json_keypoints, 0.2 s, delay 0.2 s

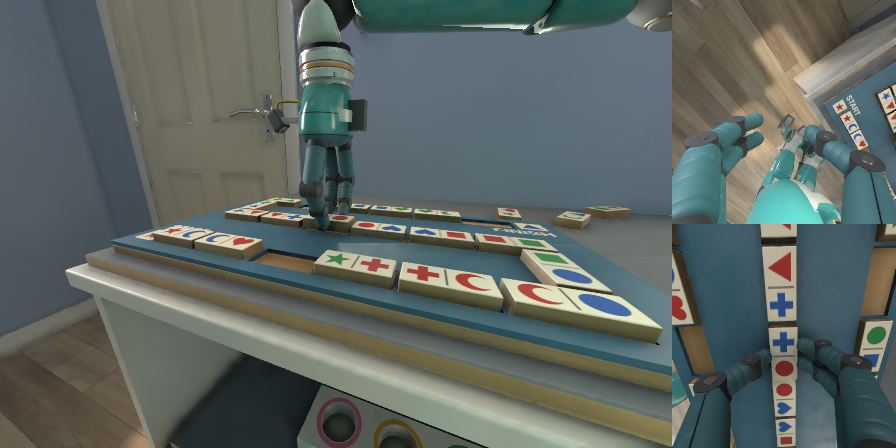R 469 48 50, 3 0 -100, 97 -25 3, 25, tips 0 -21 145, 12 21 147, -12 20 147. L 345 391 217, 0 1 -100, 60 -80 -1, 45, tips 0 31 145, 12 -30 147, -12 -30 147. Base. Head 6 17. Camera 180 9 126, 95 10 -30, 10 -99 0
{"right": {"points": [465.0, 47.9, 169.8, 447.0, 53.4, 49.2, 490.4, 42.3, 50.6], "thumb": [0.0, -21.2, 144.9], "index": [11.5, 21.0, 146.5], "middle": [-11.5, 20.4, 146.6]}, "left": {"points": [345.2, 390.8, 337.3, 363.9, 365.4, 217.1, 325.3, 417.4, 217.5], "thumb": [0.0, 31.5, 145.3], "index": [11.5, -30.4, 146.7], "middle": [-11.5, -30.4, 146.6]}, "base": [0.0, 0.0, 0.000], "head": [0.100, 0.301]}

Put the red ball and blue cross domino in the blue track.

{"right": {"points": [465.1, 48.4, 165.8, 454.1, 52.1, 45.4, 483.3, 44.6, 46.3], "thumb": [0.0, -19.7, 144.4], "index": [11.5, 20.0, 146.1], "middle": [-11.5, 19.4, 146.2]}, "left": {"points": [345.2, 390.9, 337.3, 363.9, 365.4, 217.1, 325.3, 417.5, 217.5], "thumb": [0.0, 32.1, 145.2], "index": [11.5, -30.8, 146.6], "middle": [-11.5, -30.2, 146.7]}, "head": [0.098, 0.301]}
